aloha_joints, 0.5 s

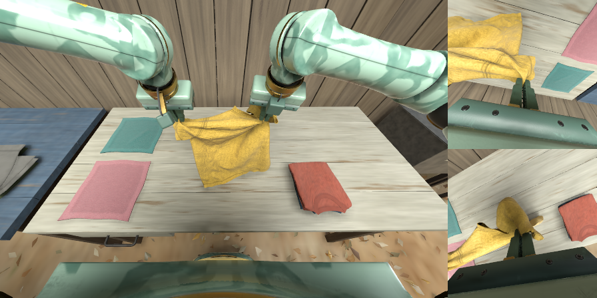R joints 97 34 -78 115 117 -120 -51, 473 -117 1102, 33 1 -94, -16 -99 -6, 4. L joints 132 31 -119 117 114 -78 104, 470 127 1101, 35 1 -94, 0 100 1, 4. Torso joints 352. Base. Head 0 52. Camera 136 0 1381, 61 0 -79, 0 -100 0
[2.307, 0.543, -2.081, 2.047, 1.997, -1.360, 1.819, 0.04, 1.695, 0.597, -1.364, 2.010, 2.049, -2.091, -0.889, 0.03, 0.352, 0.000, 0.000, 0.000, -0.001, 0.909]

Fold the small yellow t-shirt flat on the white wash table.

[2.423, 0.676, -2.082, 2.162, 2.181, -1.441, 1.770, 0.05, 1.841, 0.517, -1.417, 2.047, 2.255, -2.099, -0.732, 0.00, 0.352, 0.000, 0.000, 0.000, 0.000, 0.909]
